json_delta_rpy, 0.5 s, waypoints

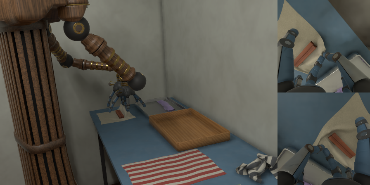R 570 81 68, 0 0 -100, 42 91 0, 0, tips 0 -9 178, 131 0 169, 0 8 178, -131 0 169. L 640 234 69, 0 0 -100, 42 91 0, 0, tips 0 9 180, 116 0 177, 0 -9 180, -115 0 177. Base. Camera -580 -1548 725, 59 76 -26, 77 -63 -8

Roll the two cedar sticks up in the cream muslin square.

{"right": {"position": {"x": 9.0, "y": -4.8, "z": -8.0}, "rotation": {"roll": 0.1, "pitch": 0.0, "yaw": 0.0}, "grip": 0.21, "thumb": {"thumb_x": 0.0, "thumb_y": -21.7, "thumb_z": -0.1}, "index": {"index_x": 14.9, "index_y": 0.0, "index_z": -11.1}, "middle": {"middle_x": 0.0, "middle_y": 21.6, "middle_z": 0.7}, "ring": {"ring_x": -14.6, "ring_y": 0.0, "ring_z": -11.1}}, "left": {"position": {"x": 9.0, "y": -4.8, "z": -10.0}, "thumb": {"thumb_x": 0.0, "thumb_y": -24.2, "thumb_z": -15.9}, "index": {"index_x": 0.0, "index_y": 0.0, "index_z": -0.7}, "middle": {"middle_x": 0.0, "middle_y": 31.9, "middle_z": -22.9}, "ring": {"ring_x": -0.5, "ring_y": 0.0, "ring_z": 0.6}}, "base": {"forward": -0.3, "left": -0.1, "turn_left": 0.0}}
